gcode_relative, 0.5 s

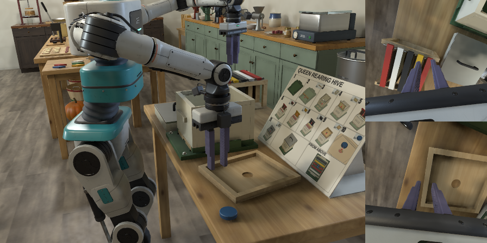R 423 -382 74, 0 0 -100, 86 51 0, 30. L 499 259 237, 0 0 -100, -67 -74 0, 27. Base. Camera 413 -1253 529, -9 93 -35, 100 8 -4

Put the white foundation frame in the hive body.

T2 G91 G1 X39.9 Y88.1 Z-30.6 A-0.1 B-0.1 C-20.0 S26.9
